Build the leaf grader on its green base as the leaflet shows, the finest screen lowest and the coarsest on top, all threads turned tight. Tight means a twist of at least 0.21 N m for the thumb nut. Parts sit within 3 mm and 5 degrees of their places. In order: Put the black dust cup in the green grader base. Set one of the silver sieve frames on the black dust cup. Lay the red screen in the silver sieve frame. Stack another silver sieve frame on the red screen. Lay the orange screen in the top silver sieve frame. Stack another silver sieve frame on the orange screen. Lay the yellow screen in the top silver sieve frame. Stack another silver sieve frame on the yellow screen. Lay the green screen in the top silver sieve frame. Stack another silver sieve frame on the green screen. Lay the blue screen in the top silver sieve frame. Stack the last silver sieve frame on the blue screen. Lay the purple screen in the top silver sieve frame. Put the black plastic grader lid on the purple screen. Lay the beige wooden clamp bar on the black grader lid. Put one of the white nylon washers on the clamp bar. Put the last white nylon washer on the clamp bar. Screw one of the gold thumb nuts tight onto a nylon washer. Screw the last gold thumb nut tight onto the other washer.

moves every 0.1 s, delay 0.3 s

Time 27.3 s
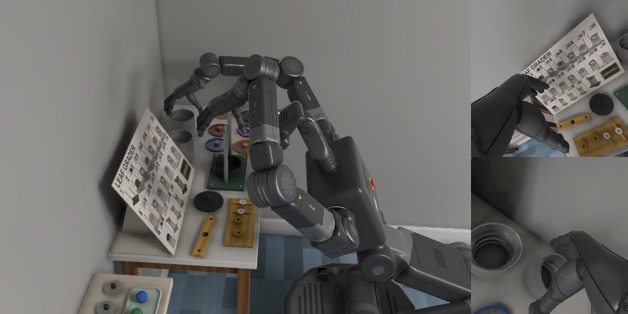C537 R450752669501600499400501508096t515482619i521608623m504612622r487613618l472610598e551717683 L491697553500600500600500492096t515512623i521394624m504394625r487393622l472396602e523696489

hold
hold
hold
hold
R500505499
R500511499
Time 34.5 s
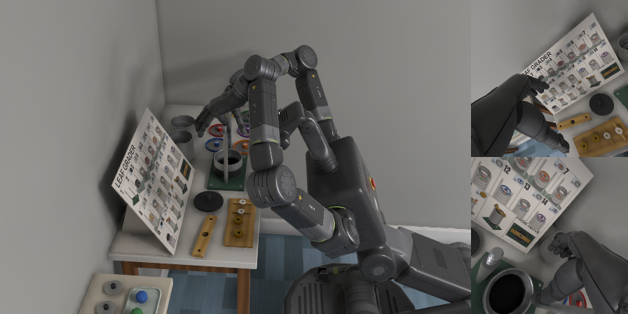C537 R480744623502600502401502512079t515497624i521591626m504591625r488591621l473584611e560702675 L491697553500600500600500492096t515512623i521394624m504394625r487393622l472396602e523696489

R498520553504517500500t500512500i500489500m500489500r500494500l500495500
R501523552504516500500t500511500i500495500m500495500r500495500l500495500
R503525551504515499500t500507500m501500500r500497500e506519516
R506526550504514499500t501511498i500492498m500496499
R509528549503512499500t500501500i500498500m500498500
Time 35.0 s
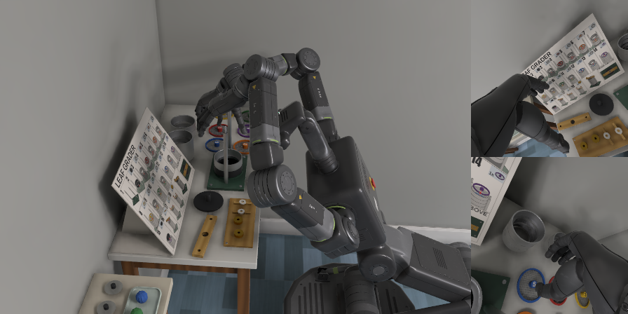C537 R476750651504600506407501536045t515513624i521573626m504573625r488575621l473576609e564708681 L491697553500600500600500492096t515512623i521394624m504394625r487393622l472396602e523696489

R513527547502508500500t500502500i500498500m500499500
R514526543502505500500t501515497i500494499m500497499
R512520533t500501500i500502500m500501500
R508513522
R504505510m500502501
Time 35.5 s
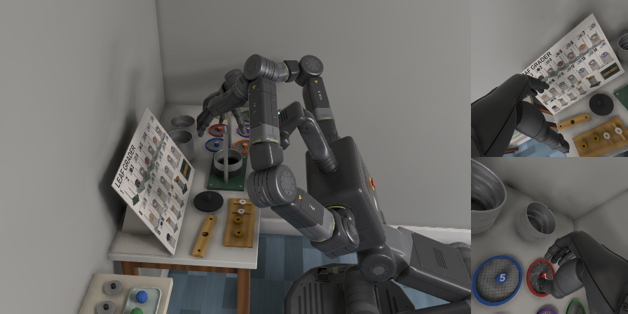C537 R481764677507599509416501554034t515521624i521570625m504571625r488572621l473574609e570720691 L491697553500600500600500492096t515512623i521394624m504394625r487393622l472396602e523696489

hold
R501499499500500500500
hold
hold
R501502499
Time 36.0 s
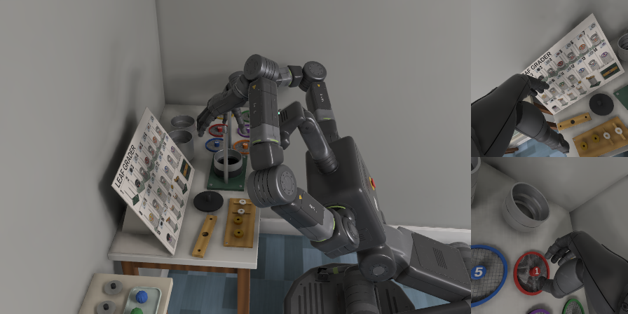C537 R483770685507599510417500555034t515522624i521571625m504572625r488572621l473574609e575728695 L491697553500600500600500492096t515512623i521394624m504394625r487393622l472396602e523696489

R501508499
R501515499
R500518499l500499500
R500517500t500505500i500494500m500494500r500494500l500494500
R501514500t500511500i500489500m500488500r500489500l500488500
R502509499i500488500m500488500r500488500l500488500
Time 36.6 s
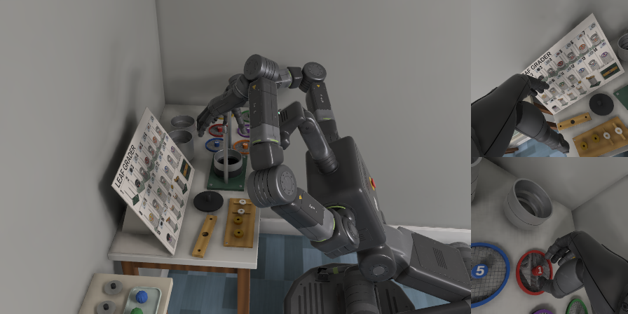C537 R483773685507599510417500555034t515522624i521571625m504572625r488572621l473574609e575730696 L491697553500600500600500492096t515512623i521394624m504394625r487393622l472396602e523696489

Rt500509500i500495500m500495500r500495500l500495500
R501500499t500498500r500495500l500496500
Rt500504498i500498499m500499499r500496500l500497500
Rt501510496i500494498m500497498
R501498499t501515495i500492497m500496498
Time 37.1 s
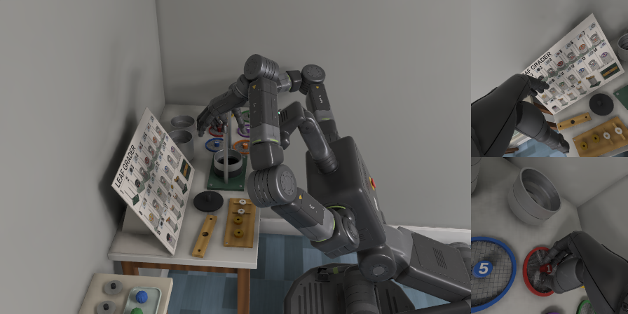C537 R483780685507599510417500555015t515531624i521561626m504561626r488561622l472562609e575732697 L491697553500600500600500492096t515512623i521394624m504394625r487393622l472396602e523696489

R501491499
R500480497t501514496m500496499r500499500l500499500
R496465491500499500500t501508498i499495499
R493456482500498500500
R488458470500495500500t501507498
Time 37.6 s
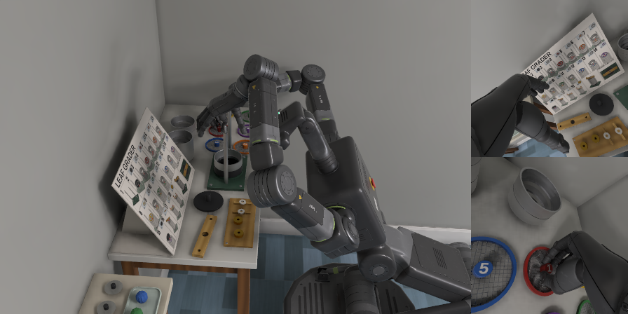C537 R483779685507599510417500555012t515533623i521560625m504560625r488557622l472559609e575732697 L491697553500600500600500492096t515512623i521394624m504394625r487393622l472396602e523697489

R485465461500492500500
R485471455500488500500e480476482
R488474453500485500500
R492477455500482500500
R495478456500481501500t500508498m501497499
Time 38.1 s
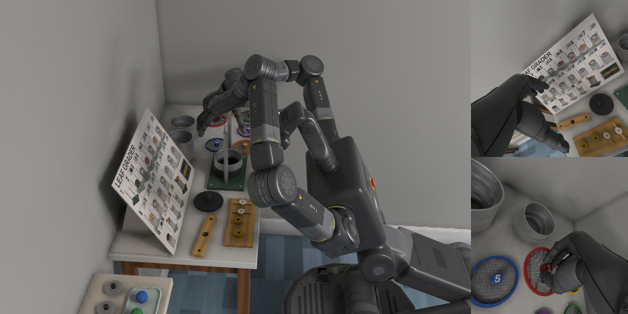C537 R478761674506599510413500550012t516533623i521560625m503560625r488556622l472558609e569718690 L491697553500600500600500492096t515512623i521394624m504394625r487393622l472396602e523696489

R498481457500481501500
R500483456500481500500
R503484453499482500500
R506486450499483500500
R511490448500486500500
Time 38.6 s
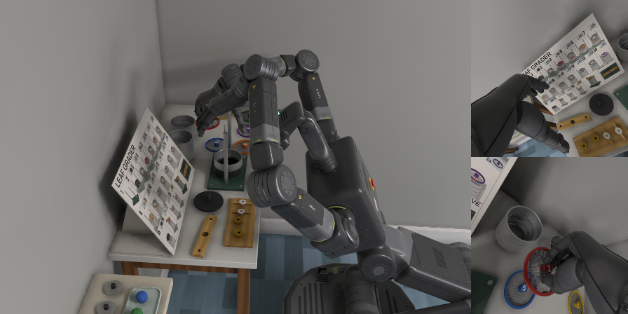C537 R474750652503599512402500522013t515532623i521560625m504560625r488556622l472558609e563710683 L491697553500600500600500492096t515512623i521394624m504394625r487393622l472396602e523696489

R516496448500490500500t500509498m500496498
R523504454t500508498
R529513462499498500500e500492493
R534523474e504498501
R534529485t501510497i500494498e506502505
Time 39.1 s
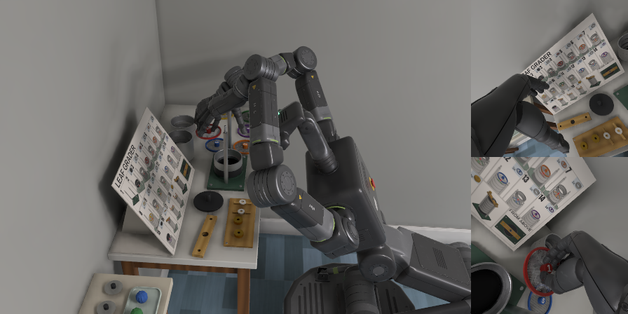C537 R477745627500599513400501495013t515532624i521560625m504560625r488556622l472558609e560703676 L491697553500600500600500492096t515512623i521394624m504394625r487393622l472396602e523696489

R527526493t501512496i500493497e506504506
R517518497500500500500t500510497i500494498
R508509499t500508498i500495499
hold
Ri499495498
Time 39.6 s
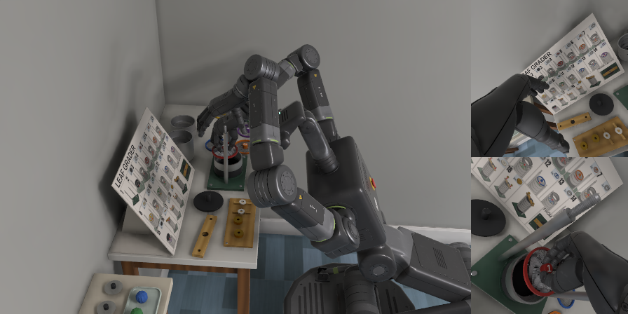C537 R492756615499599512400500493012t515533624i521560625m504560625r488556622l472558609e562702675 L491697553500600500600500492096t515512623i521394624m504394625r487393622l472396602e523696489

Rt501510498i499493498m500494499r500498500l500498500
hold
R501499500499500501500
R501500500
R501502501498500502500
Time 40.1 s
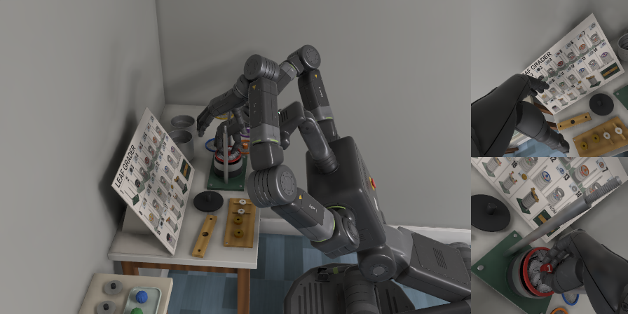C537 R493759614499599512400500493012t515532624i521559625m504560625r488556622l472558609e563702676 L491697553500600500600500492096t515512623i521394624m504394625r487393622l472396602e523696489

R501504500498500502500
R501508500498500502500t500509497i500495498m501496498
R501512500t500508497
R501514500i500496499
R501513499
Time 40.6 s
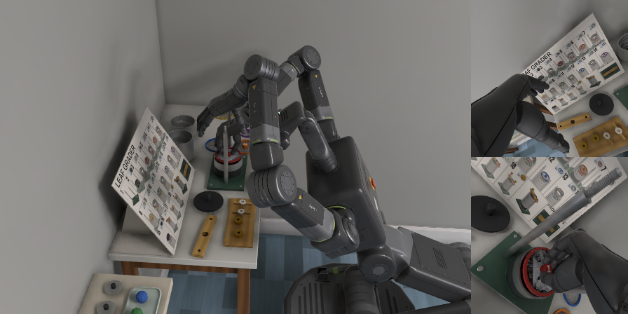C537 R493760615497599510400498493012t515532624i521559625m503559626r488554621l472556609e563704678 L491697553500600500600500492096t515512623i521394624m504394625r487393622l472396602e523696489

R501509499t500504499i500498499m500498499
R501505499t500500501i500500499m499500500
Rt500499500i500501500m500501500r500501500l500501500
Rt500499500i500502500m500502500r500502500l500502500
Rt500498500i500503500m501503500r500503500l500503500
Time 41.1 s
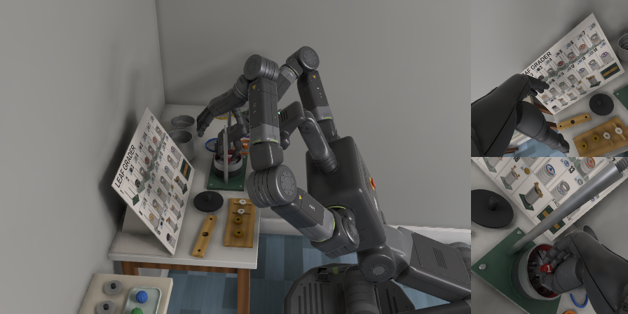C537 R493767615496600509400497493013t515532624i521559625m504559626r488554621l472556609e562705678 L491697553500600500600500492096t515512623i521394624m504394625r487393622l472396602e523696489

Rt500496500i500504500m500504500r500504500l500504500
Rt500495500i500506500m500507500r500510500l500510500
Rr500510500l500511500
Rt500498500r500509500
Ri500502500
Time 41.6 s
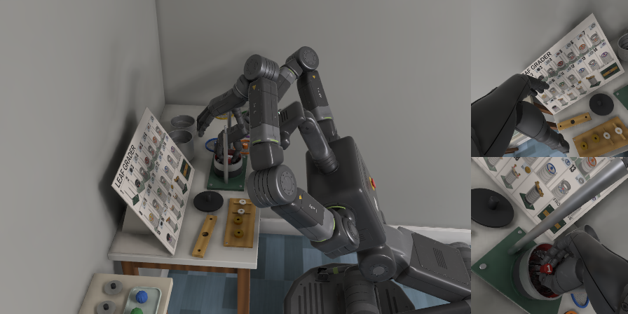C537 R493767615496600509400497493019t515529624i521562625m504563626r488557621l472559609e562705678 L491697553500600500600500492096t515512623i521394624m504394625r487393622l472396602e523696489

R501493499t500501500
R501484499
R496474498
R489466497t500499500r500501500l500501500
R476465499t500494500i500506500m500506499r500506500l500507500
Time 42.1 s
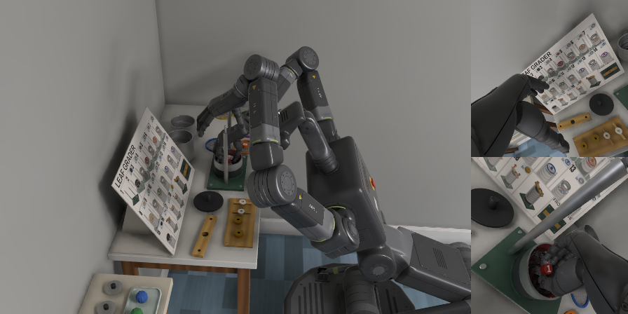C537 R493767615497600509400497493028t515525624i521568625m504568626r488568621l472570609e562705678 L491697553500600500600500492096t515512623i521394624m504394625r487393622l472396602e523696489

R463467503500499500500t500488500i500512500m500511499r500512500l500512500
R455475514499498499500t500484500i500516500m500516500r500514500l501516500e479506497
R455483527497496499500t500482500i500518500m500517500r500516500l501513500e480516507
R457493538496496498500t500481500i500518500m500518500r500518500l501513498
R459500541495495499500t500481500i499518500m500518500r500518500l500512496
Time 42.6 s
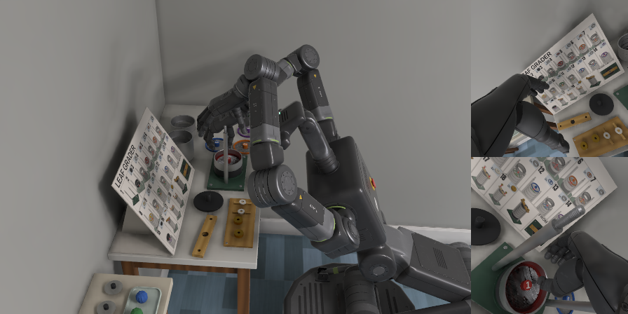C537 R484752615497600509400497493037t515521624i521573625m504573625r488574622l472576609e560701674 L491697553500600500600500492096t515512623i521394624m504394625r487393622l472396602e523696489

R457506538496495499500t500482498i500517498m500518499r500516499l500512495
R454510532497496499500t500484495i500515495m500517497r500517496l499516491
R459510523498498500500
R470508514
R484503507500500501500
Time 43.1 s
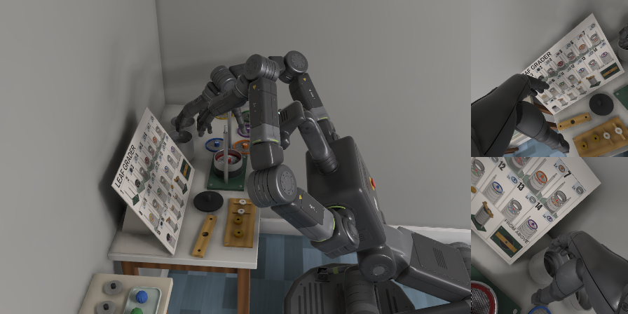C537 R462749632500600502401500485095t515492624i521602625m504601625r488601622l473598606e551710679 L491697553500600500600500492096t515512623i521394624m504394625r487393622l472396602e523696489

R494500502r500501500
hold
hold
R501499499
R501500499
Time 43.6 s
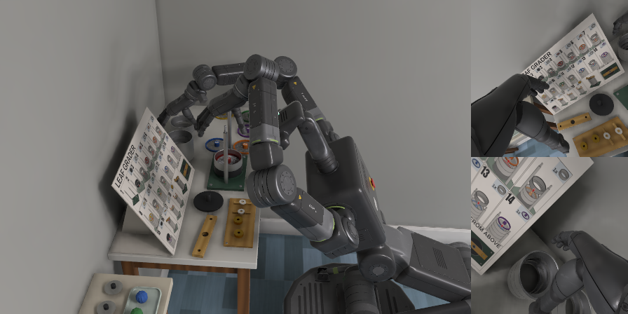C537 R448753640500600500401500483096t515482620i521612621m504612622r488613618l472610599e543714677 L491697553500600500600500492096t515512623i521394624m504394625r487393622l472396602e523696489

R501505499
R501511499
R501517499
R501518499t500503502i500498501m500496502r500497502l500493505
R501516500t500508504i500493504m500490503r500491503l501489507
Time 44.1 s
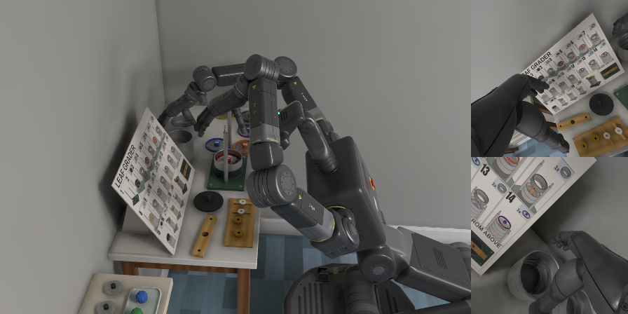C537 R448755640500600500401500484096t515482620i521612621m504612622r488613618l472610598e543714677 L491697553500600500600500492096t515512623i521394624m504394625r487393622l472396602e523696489

R501512500t500511505i500490505m500487503r500488503l501488507
R501506499t500511503i500489503m500488501r500489502
Rt501500500i500489502m500489500r500490501l500493503
Rt500509502i499498500m500498500r500498500l500502499
Rt501530504i499493502m501494501
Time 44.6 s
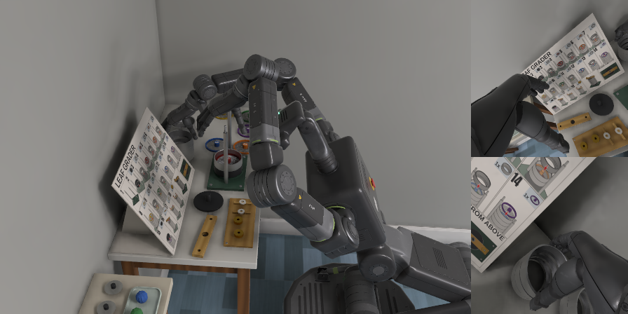C537 R448763640500600500401500484096t515489623i521605624m504603625r488603621l472599605e543717679 L491697553500600500600500492096t515512623i521394624m504394625r487393622l472396602e523696489

Rt501551502i499485503m501491501
Rt501550500i499478504m501486501
Rt501551498i499470504m501478499r500491501l500499501
R500499499t501549498m501476499l500496502
R500496499
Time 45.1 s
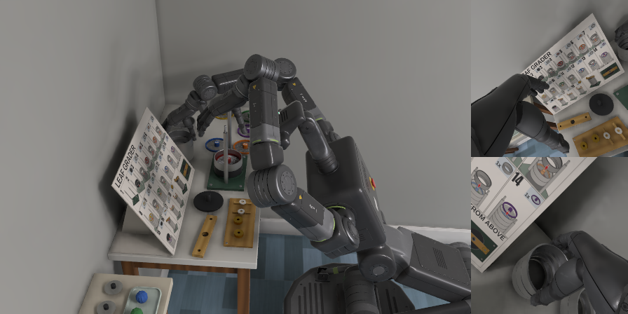C537 R448763640500600500401500484095t516494625i521604624m504604625r488600621l472599605e543717679 L491697553500600500600500492096t515512623i521394624m504394625r487393622l472396602e523696489

R501489499t501551498m501478499
R502478499
R508468496
R516463491
R528467482500502500500
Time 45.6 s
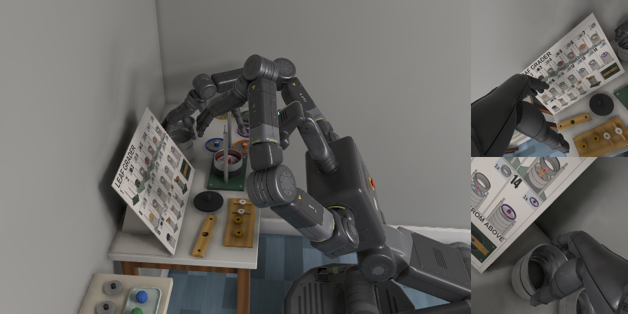C537 R448761640500600500401500484095t516493624i522602625m503602625r487598622l472596607e543717678 L491697553500600500600500492096t515512623i521394624m504394625r487393622l472396602e523696489

R538477474500504500500t499552498i498472503r501493501
R543487467500506500500
R543494462500506500500e515486496
R542499461500505499500
R543503464
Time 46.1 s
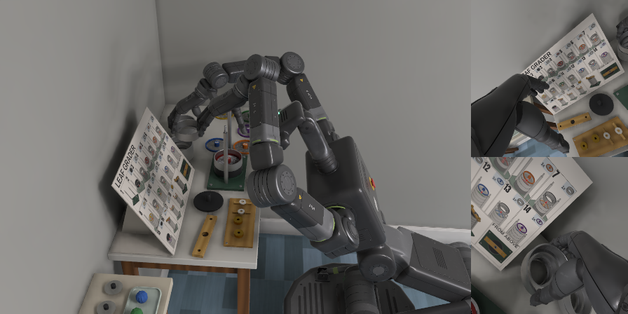C537 R460747632500600500401500487095t516493624i522602625m503602625r487598622l472596607e549710677 L491697553500600500600500492096t515512623i521394624m504394625r487393622l472396602e523696489

R545508472500501500500
R548514482
R542516492
R531513497500500499500t498551498r502493501
R518508499
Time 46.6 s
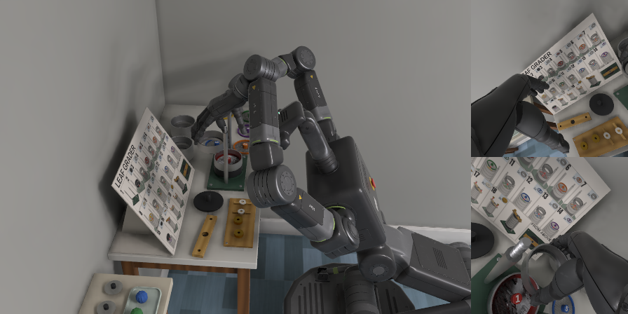C537 R482749615499600500400499493095t516493624i521602625m503602625r487598622l472596607e558704676 L491697553500600500600500492096t515512623i521394624m504394625r487393622l472396602e523696489

hold
hold
hold
hold
R502501500
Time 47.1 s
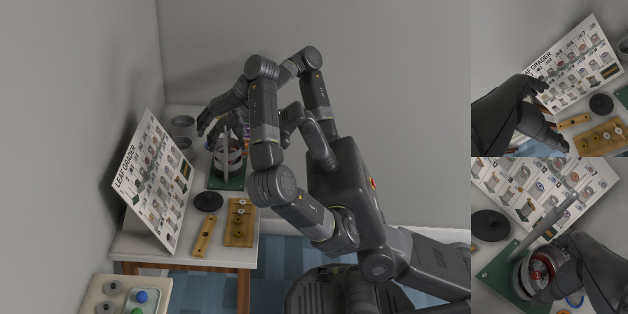C537 R493754613500600500400500493094t514493624i522602625m503602625r488598622l472596607e565705679 L491697553500600500600500492096t515512623i521394624m504394625r487393622l472396602e523696489

R503504501
R503508501
R502509500
R501509499
R501507499t499539501i499480503m501483500r501495501
R501505499t499513503i500493502m500494501r500498500
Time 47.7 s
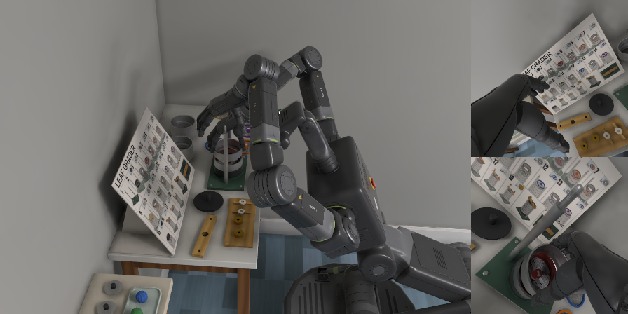C537 R494756614500600500400500493094t514493624i522602625m503602625r488598622l472596607e565705680 L491697553500600500600500492096t515512623i521394624m504394625r487393622l472396602e523696489

Rt500499500i500501500m500501500r500501500
R501500499m500502500r500502500l500501499
Rt501501500i500501500m500502500r500502500l500502499
Rt501500500i500501500m500502500r500503500l500503499
Rt500497499i500503499m500505499r500507499l499507497
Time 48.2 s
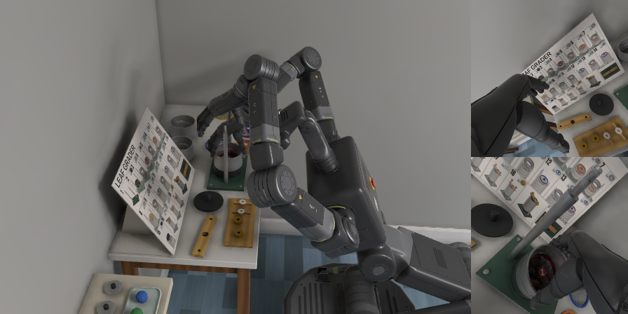C537 R494760614500600500400500493096t514489623i522603625m503603625r487599622l472596607e565706680 L491697553500600500600500492096t515512623i521394624m504394625r487393622l472396602e523696489

Rt500492496i499506496m500507497r500511497l500511494
R501499500i499507496l500508495
Rt500496497i499504497
R501497500t500499500m501501500l500504497
R501489499l499505496
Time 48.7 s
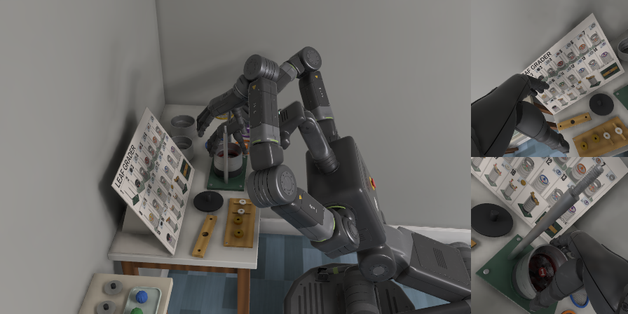C537 R494760614500600500400500493096t515486622i522608624m503609624r487607621l472601604e565706680 L491697553500600500600500492096t515512623i521394624m504394625r487393622l472396602e523696489

R502481498e500499499
R506477497
R513478496t500505502i500495502m500496502r500497502l499496503
R528481495501503500500t500510504i500489502m500490503r500491503l499492505
R540487496501507500500t500514503i500487501m500487502r500488502l500490505
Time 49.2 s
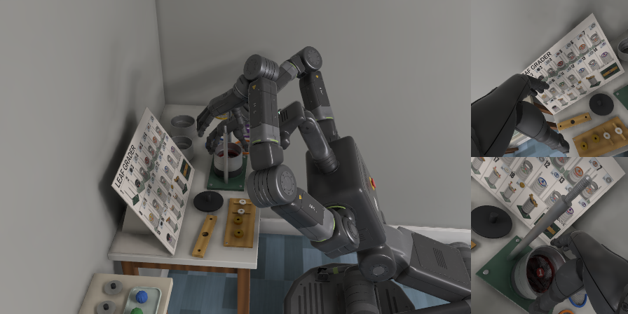C537 R494756614500600500400500493096t515482621i521608623m504612623r487612619l473605601e565706680 L491697553500600500600500492096t515512623i521394624m504394625r487393622l472396602e523696489

R539493500501512500500t500512502i500488500m500488501r500489501l500491504
R530498506502514499500i501489500m500489500r500489500l500490503
R520501510502513498500t500501500i501487500m500488500r500487500l500489502
R514503512502512498500t500498500i500487500m500488500r500488500l500489500
R511504516502514499500t500502500i500488500m500488500r500488500
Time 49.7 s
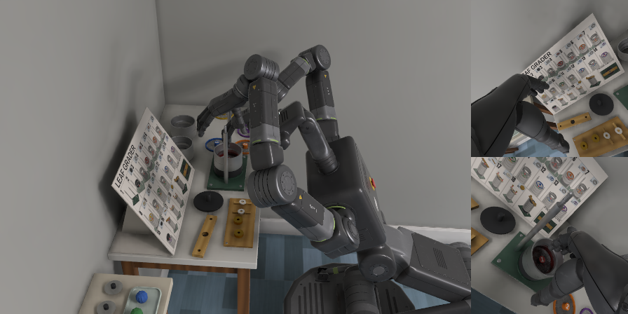C537 R507749612500600501400500502086t515496624i520594625m504599625r487600621l473593608e574703679 L491697553500600500600500492096t515512623i521394624m504394625r487393622l472396602e523696489

R509505520502516499500t500509500i500489500m500488500r500488500
R507507524503517499500t500512500i500495500m500488500r500488500
R503510527503518499500t500511500i500496500m500493500r500494500l499496500e502503503
R499513530503519499500t500511500m500495500r500495500e498504504
R497515532503520499500t500512500m500497500r500497500l500496500e496504504
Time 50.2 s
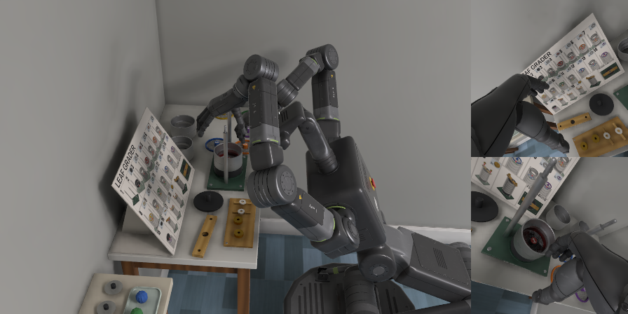C537 R515751620503600504404502527063t515500625i521575625m504581625r487582621l473578609e580702679 L491697553500600500600500492096t515512623i521394624m504394625r487393622l472396602e523696489

R494518535503520499500t500512500r500497500
R491521537503520499500t500506499i500497499m500497499
R488524541503518499500t501517497i500490498m500494499
R487524542503516499500t500501500i499500500m499500500
R490519534502510500500t501510499i500497500m500499500
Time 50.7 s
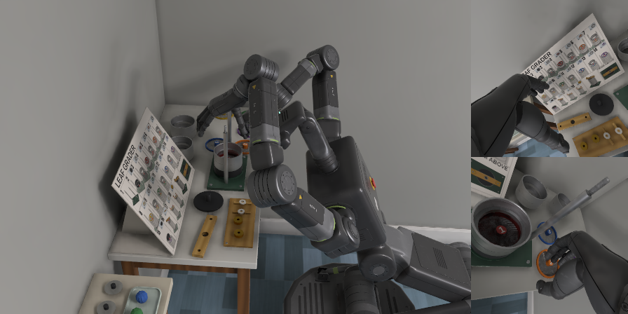C537 R514758636506600506418501557039t515518625i521571625m504572625r487573621l472574609e581704681 L491697553500600500600500492096t515512623i521394624m504394625r487393622l472396602e523696489

R493512522t500494501i500506501m500503501
R497505510t500496501
R500501503
Rm500501500
hold
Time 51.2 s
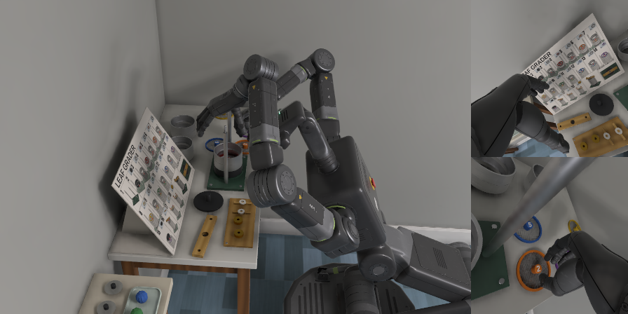C537 R509769654509599507433501574025t516528623i521567625m504570625r487572621l472574609e579711687 L491697553500600500600500492096t515512623i521394624m504394625r487393622l472396602e523696489

hold
R500502499
R500508499
R501515499
R501518499t500502500m500499500l500499500
R501517500t500507500i500495500m500494500r500494500l500494500
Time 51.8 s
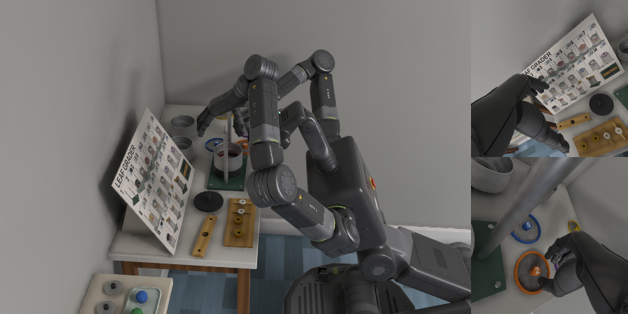C537 R509770655509599508433500574034t515522625i521571625m504571625r487572621l472574609e579712687 L491697553500600500600500492096t515512623i521394624m504394625r487393622l472396602e523696489

R501514499t500513500i500489500m500488500r500489500l500488500
R501509499i500489500m500489500r500488500l500489500e494505502
Rt500504499i500499500m500499500r500494500l500495500
Rt501509497i500497499m500498499r500495500l500496500
Rt501515495i500495498m500497498
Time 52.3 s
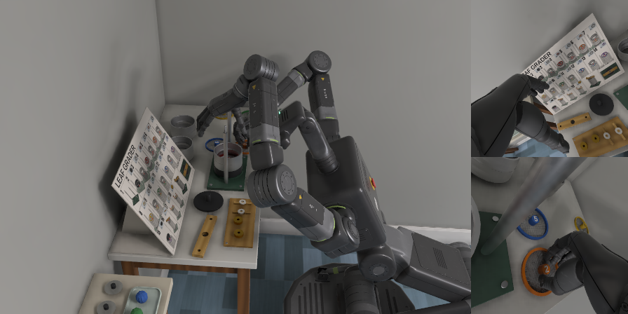C537 R509779655509599508433500574023t515528625i521566625m504566626r487567622l472568609e576714688 L491697553500600500600500492096t515512623i521394624m504394625r487393622l472396602e523696489

Rt501516495i499492498m500495498
R501497499i499491497m500494497
R501490499t501511496i499492498m500494498r500499500
R501479498500499500500t501509497i500494498m501495498l500499500
R503465492500496500500
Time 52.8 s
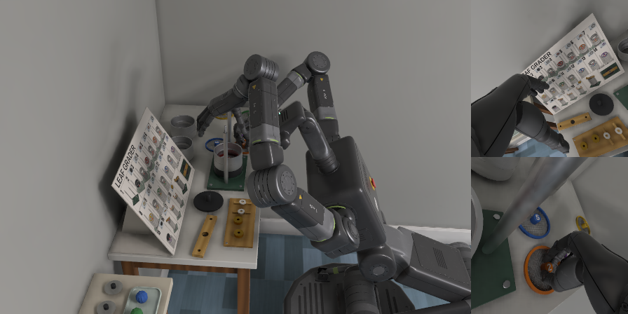C537 R509780655509599508433500574012t515535624i521562625m504563625r487558622l472560609e575715689 L491697553500600500600500492096t515512623i521394624m504394625r487393622l472396602e523696489

R506457485500491500500
R508460478501486500500t500509497
R509469475500483500500
R509477475500481500500
R509481477500481500500t500510497
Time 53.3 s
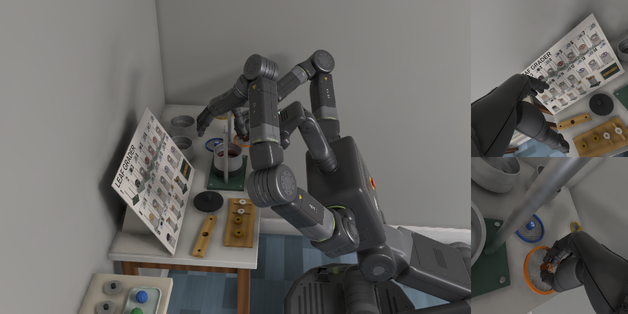C537 R510768652509599508428500570012t516535624i521562625m504562625r487557622l472559609e579712687 L491697553500600500600500492096t515512623i521394624m504394625r487393622l472396602e523696489

R508484478500481500500
R508484477500481500500
R507486477500481500500
R507486477499481500500
R506488477499481500500
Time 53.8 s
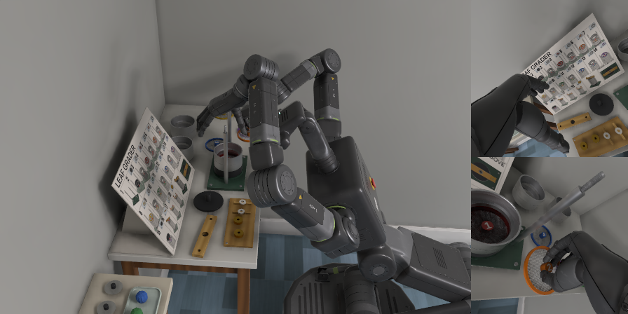C537 R513756641505599511410500544012t515534624i521562625m504562625r487557622l472559609e584710686 L491697553500600500600500492096t515512623i521394624m504394625r487393622l472396602e523696489

R505489477500481500500e495502501
R502490476500481500500
R500490476500482500500
R496491477500483500500
R491492478499484500500
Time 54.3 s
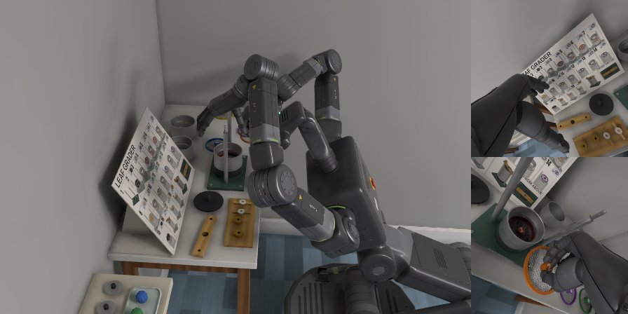C537 R516750629501599513401500511012t515534624i521562625m504562625r487557622l472559609e584710686 L491697553500600500600500492096t515512623i521394624m504394625r487393622l472396602e523696489

R480494479499487500500
R470496480500491500500
R461503485500495500500
R459509492t501511497i499494498m500495498
R467513497t501513496i499493498
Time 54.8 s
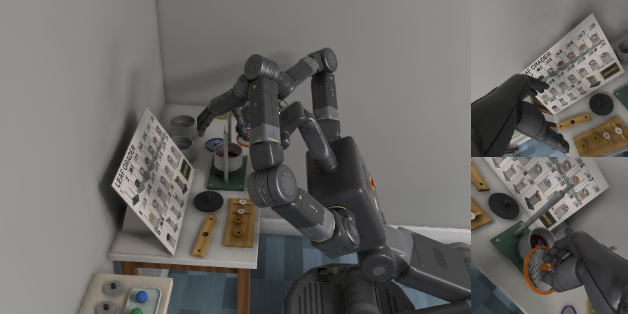C537 R511746618498599512402500482012t515534624i521562625m504562625r487557622l472559609e579707683 L491697553500600500600500492096t515512623i521394624m504394625r487393622l472396602e523696489

R480513500t501514496i499492498m500494498
R492507500
Rt500508497i500494498m500495498
R501499500
hold
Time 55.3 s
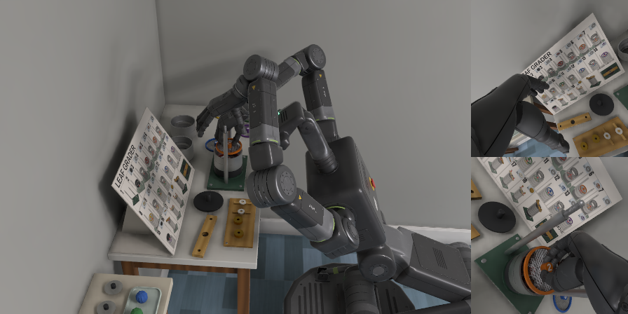C537 R494751614498599512402501478012t515535624i521562625m504562625r487557622l472559609e567702677 L491697553500600500600500492096t515512623i521394624m504394625r487393622l472396602e523696489

Rt500509497
R501501500
R501505500
R501510500
R501514500
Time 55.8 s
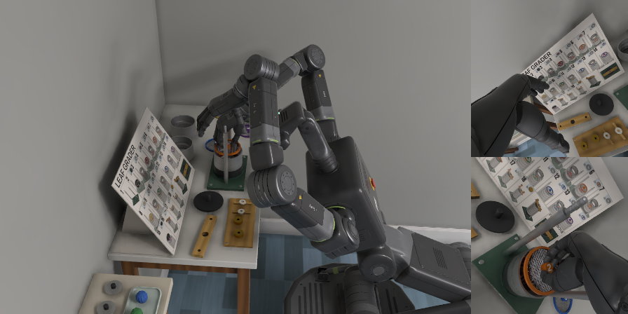C537 R494752615497599512402500478012t515534624i521561625m504562625r487557622l472559609e567703677 L491697553500600500600500492096t515512623i521394624m504394625r487393622l472396602e523696489

R501515500
R502513499i500495499m501496499
R501509499t500504499i500498499m500498499
R501504499t500499500i499500500m499500500
Ri500501500m500501500r500501500l500501500e496502502
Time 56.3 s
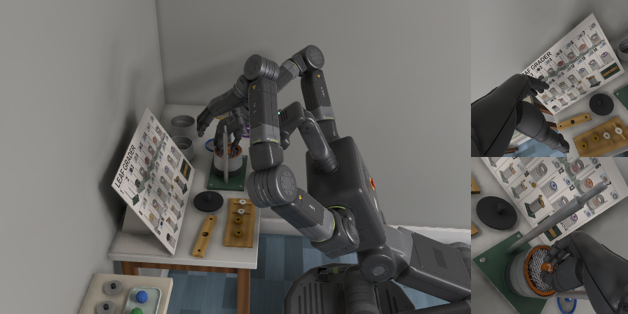C537 R494758615497599512402500478012t515534624i521561625m504562625r487557622l472559609e566704678 L491697553500600500600500492096t515512623i521394624m504394625r487393622l472396602e523696489

Rt500498500i500502500m500502500r500502500l500502500
Rt500498500i500502500m500503500r500503500l500503500
Rt500497500i500503500m500503500r500504500l500504500
Rt500496500i500503500m500503500r500506500l500506500
Rt500496500r500509500l500509500
